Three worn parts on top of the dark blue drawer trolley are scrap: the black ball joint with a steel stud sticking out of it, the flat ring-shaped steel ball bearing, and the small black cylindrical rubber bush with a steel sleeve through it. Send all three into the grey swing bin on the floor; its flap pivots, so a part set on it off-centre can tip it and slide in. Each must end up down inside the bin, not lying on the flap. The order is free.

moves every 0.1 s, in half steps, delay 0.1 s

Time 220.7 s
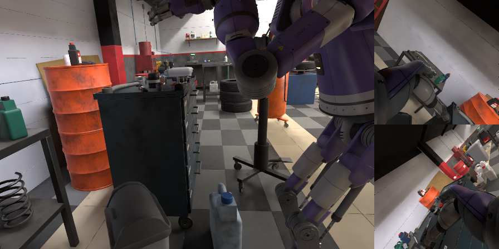C518 R567484566404512475474496597096t515488623i521606624m504606625r487607622e686483521 L488463452444529578581498559096t515512623i521394624m504394625r487393622e543510386

hold
R486504498502500496500t500506501i500494501m500494500r500494500
R466512492504500492500t500511501i500489501m500488500r500488500
R444528490508500486500t500511501i500488501m500488500r500488500
R428546492514500480500t500506500m500494500r500494500
R418556492518500474500t500512501i500494501m500497500r500495500
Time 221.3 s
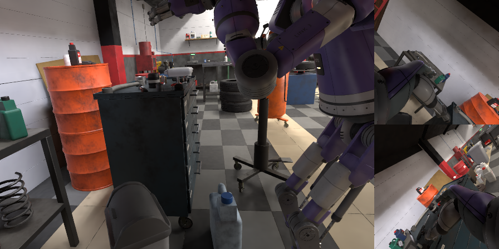C518 R558489564405520476474493596081t515499624i521594626m504595625r488595622e680493524 L488463452444529578581498559096t515512623i521394624m504394625r487393622e543510386

R418560490518502470500t500502500i500499500m500498500r500498500
R420552484514506466500t500508500i500497500r500496500e416546558
R424540480510508464500t501520499i500489500m500493500e410524568
R426530476508510464500t500499500i500501500m500499500e402504580
R430522474506510464500i500502500m500498500
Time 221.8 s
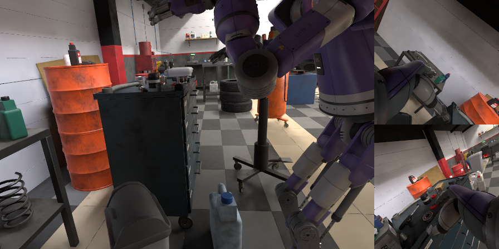C518 R537503561414549483475488596058t515514625i521585626m504590625r488591622e658509539 L488463452444529578580498559096t515512623i521394624m504394625r487393622e543510386

R428514472504508462500i500505499
R426510472502506460500
R434506476502504466500e380404581
R448502482502502474500
R460500488502500478500
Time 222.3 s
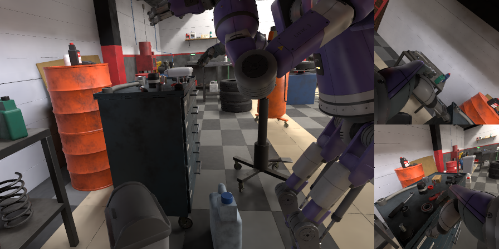C518 R519507554433574490478492597071t515504625i521589625m504590625r488590622e627496562 L487463452444529578580498559096t515512623i521394624m504394625r487393622e543510386

R464500492500500480500
R458498490500500480500
R446496482500496476500
R436494478502494474500
R428492472502492472500
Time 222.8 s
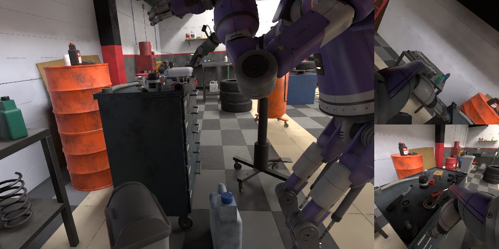C518 R508508551450586491476496597071t515504625i521590625m504590625r488590622e606490564 L488463452444529578580498559096t515512623i521394624m504394625r487393622e543510386

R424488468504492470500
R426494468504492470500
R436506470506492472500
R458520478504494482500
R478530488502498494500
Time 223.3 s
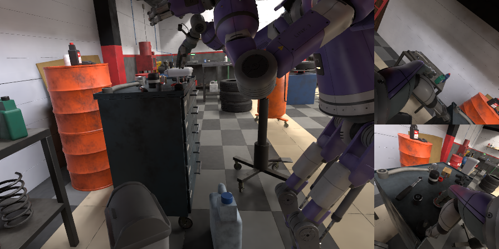C518 R491508543476597492468500595071t515504625i521590625m504590625r488590622e576494551 L487463452444529578580498559096t515512623i521394624m504394625r487393622e543510386

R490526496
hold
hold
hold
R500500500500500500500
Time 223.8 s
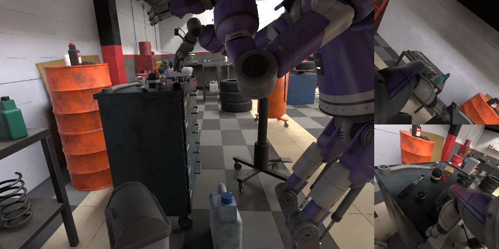C518 R489512542477597492468500595071t515504625i521590625m504590625r488590622e573495549 L488463452444529578581498559096t515512623i521394624m504394625r487393622e543510386

hold
R498500506502500500500
R492504522506500500500
R486510538514500498500
R474524546520502498500
R470538546524504498500e492498496
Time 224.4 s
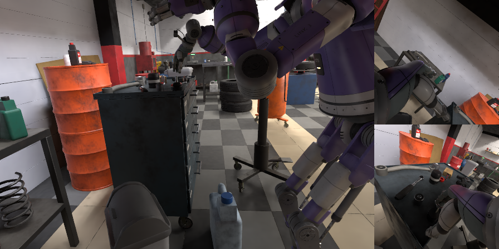C518 R488513545477597495468497595071t515504625i521590625m504590625r488590622e573495549 L488463452444529578581498559096t515512623i521394624m504394625r487393622e543510386

R480550538524502498500
R496556530520502498500
R508556520512502500500
R510552514
R506544508502500500500
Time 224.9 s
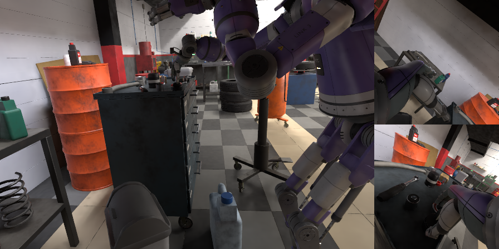C518 R484526556479597515470479593071t515504625i521590625m504590625r488590622e573497548 L488463452444529578581498559096t515512623i521394624m504394625r487393622e543510386

R502538506t500502500i500495500m500496500r500496500
R500530502t500508500i500490500m500490500r500491500
R500522502t500510500i500487500m500488500r500488500
R500510500t500510500i500488500m500488500r500488500
Rt500509500i500488500m500488500r500488500
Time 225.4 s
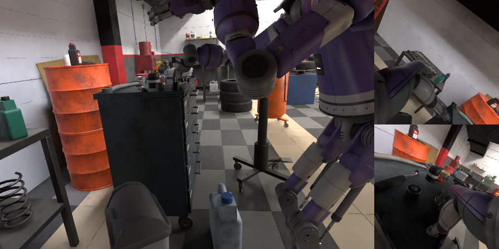C518 R485535558479597516470478593061t515508625i521583625m504584625r488584622e575501547 L488463452444529578581498559096t515512623i521394624m504394625r487393622e543510386

Rt500509500i500488500m500488500r500488500
Rt500500499i500499500m500500499r500495500
Rt501518497i500492498m500498498
Rt503534491i499485495m500494496
Rt504541488i499479494m500490497
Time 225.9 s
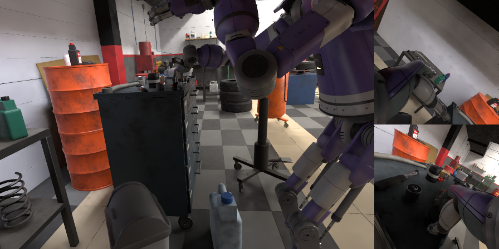C518 R485536558479597516470478593045t515514624i521573626m504574625r488569622e576501547 L488463452444529578581498559096t515512623i521394624m504394625r487393622e543510386

Rt504538488i499478494m501489497
Rt504540487i499473492m501485496r500496500
Rm501484496
Rr500496500
Rt505540486
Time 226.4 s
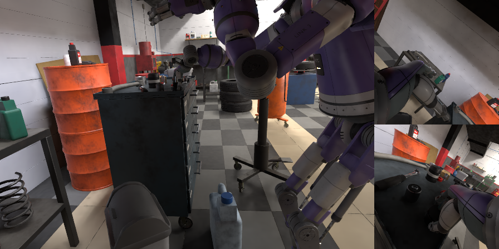C518 R485536558479597516470478593042t514517624i521574625m504574625r488567622e576501547 L488463452444529578581498559096t515512623i521394624m504394625r487393622e543510386

R500494498
R498474496
R494452488500498500500
R488432470500496502500e478476498
R480428448500492500500e468476490
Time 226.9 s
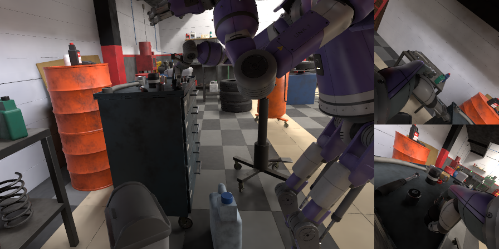C518 R484530556479597516469478593041t515517624i521573625m503573626r488566622e574500547 L487463452444529578581498559096t515512623i521394624m504394625r487393622e543510386

R472436426500486502500e462482478
R468458414500482502500e462492470
R462472406500478502500e460498464
R462492406500478500500e462504462
R462506402500478502500e466508458
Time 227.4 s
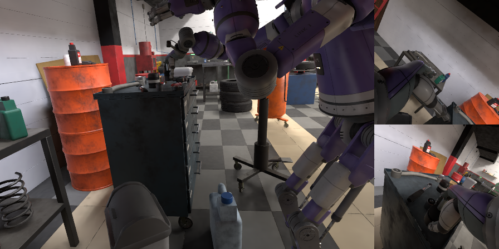C518 R476518535476596512456478587041t515517624i521573625m503573626r488566622e565496541 L488463452444529578580498559096t515512623i521394624m504394625r487393622e543510386

R462516406500478504500e472512456
R462528408498478504500e476514456
R464538410498478502500e478516456
R466544412500478502500e480518454
R466548414500478502500e484518454
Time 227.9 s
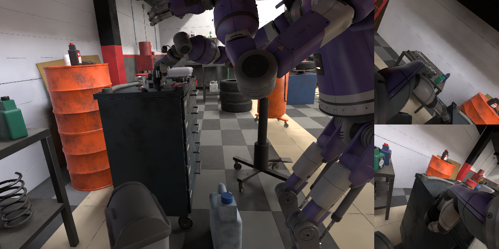C518 R466525510472596506440477576041t515517624i521573625m503573626r488566622e557499529 L487463452444529578580498559096t515512623i521394624m504394625r487393622e543510386

R468552416498478504500e486518452
R468556420498480504500e488516452
R468558420498480504500
R468562420498478502500
R470560426500480502500
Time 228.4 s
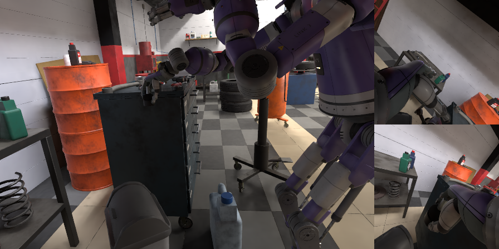C518 R457540487469595500427476564041t515517624i521573625m503573626r488566622e553504516 L487463452444529578580498559096t515512623i521394624m504394625r487393622e543510386

R472566428500482502500
R478566442500486504500
R484566456498490502500
R490560476
R496548488500498500500
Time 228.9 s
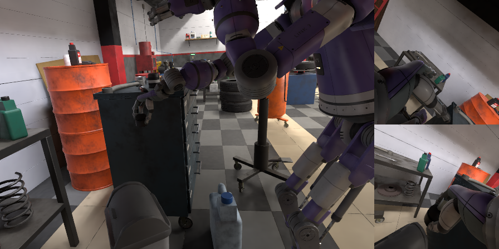C518 R450558471468595495419476553041t515517624i521573625m503573626r488566622e551507499 L487463452444529578580498559096t515512623i521394624m504394625r487393622e543510386

R500526496
R500504500500500502500
hold
hold
R500500500 L500502500
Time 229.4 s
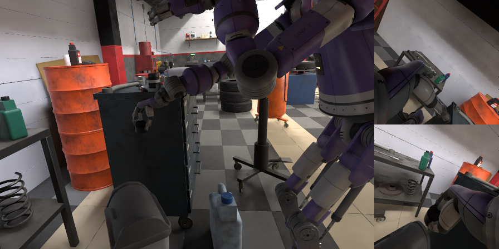C518 R450563471468595495419475553041t515517624i521573625m503573626r488566622e551507495 L488463452444529578581498559096t515512623i521394624m504394625r487393622e543510386

R502508500e498508502 L500508500e504516514
R502518500500500498500e502526502 L500520500e506536528
R502528500e504546504 L500530502500500498500e504550536
R502534500e504558504 L498534500e500556538
R502538500e504564506 L500538500e502560538
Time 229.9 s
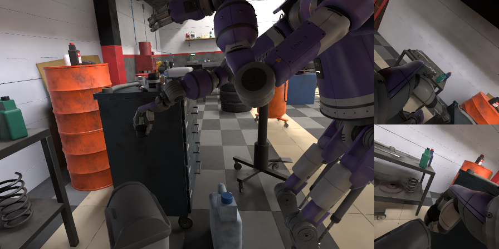C518 R451569470469595495419476553041t515517624i521573625m503573626r488566622e551513495 L487468452444529578580497559096t515512623i521394624m504394625r487393622e545517390

R502546500e504566502 L500548500e506566536
R500550500500500500500e504564496 L502552500e510568534
R498542500e504560498 L502544500e504558530
R500538498e504558500 L500540500e500552526
R500536500e502556500 L500540500e500550524
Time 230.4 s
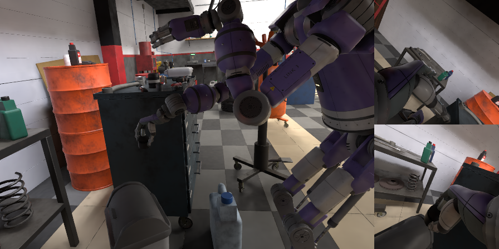C518 R451582471469595495419476553041t515517624i521573625m503573626r488566622e552530494 L487481452444529578580497559096t515512623i521394624m504394625r487393622e546534399

R500536500e502554498 L502540500e502548522
R498536500e502552498 L502540500e502548520
R500540498t506540486m502484494e502554498 L500542500e504550522
R500540500e504552498 L500542500e504550522
R500536500e504550498 L502538500e504544518
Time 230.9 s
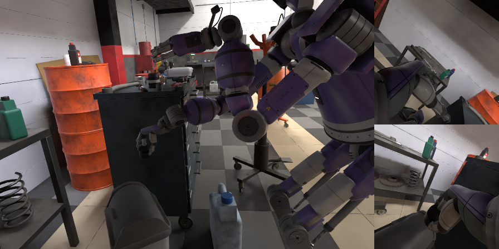C518 R451593470469595495419476553041t515517624i521573625m504573626r488566622e553544494 L487492452444529578580497559096t515512623i521394624m504394625r487393622e547547405

R500540500e504550496 L502542500e506548516
R500538500500500502500e502548496 L500540500e504546518
R500538500e502548498 L500540500e504544518
R500536500e502546496 L500540500e506544516
R500538500e502546494 L500540500e506544516
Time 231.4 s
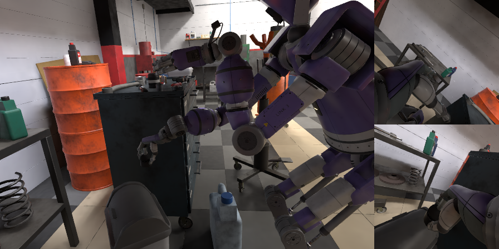C518 R450603471469595495419476553041t516517624i522573625m504573626r488566622e554557493 L487502452444529578580497559096t515512623i521394624m504394625r487393622e548560410

R500536498e502544496 L500538500e504542516
R500534500e500546496 L500536500e502540516
R500536500e502546496 L500540500e504542518
R500538500e502548494 L502542500e506544518
R500538500e502548494 L502540500e504544518
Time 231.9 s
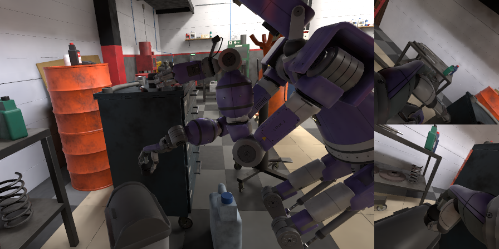C518 R450615470469595495419476553041t516517624i522573625m504573626r488566622e555570492 L487514452444529578580497559096t515512623i521394624m504394625r487393622e549571414

R500536500e502548496 L500538500e502542518
R500538500e502550494 L500540500e502544520
R500536500e502552494 L500538500e502542522
R500536500e504552494 L500538500e502542524
R500536500e504552492 L502538500e504542526
